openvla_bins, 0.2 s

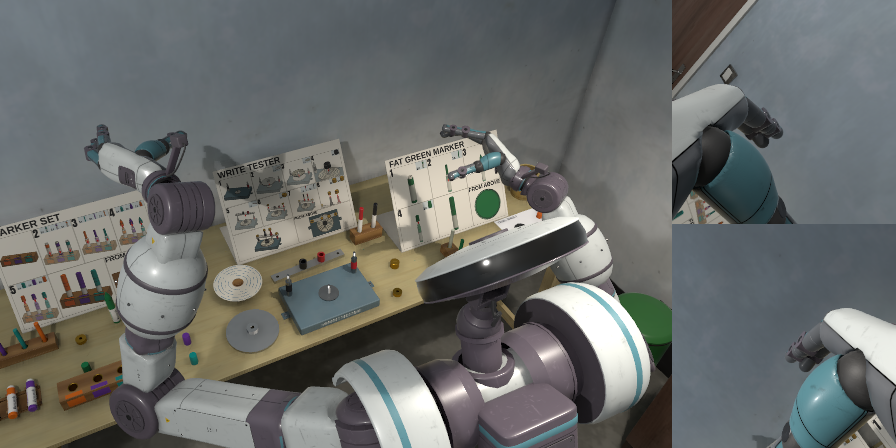R 290 -180 1444, -100 3 5, -1 -86 51, 119, tips 21 -13 152, 30 130 154, 6 130 155. L -366 -164 1076, -3 -53 85, 100 2 5, 119, tips 21 14 152, 30 -130 154, 6 -130 154. Base. Camera 1309, 1 -74 -67

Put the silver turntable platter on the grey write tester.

128 128 128 128 128 128 255 128 128 128 128 128 128 128 128 128 128 128 128 128 128 128 255 128 128 128 128 128 128 128 128 128 104 124 135
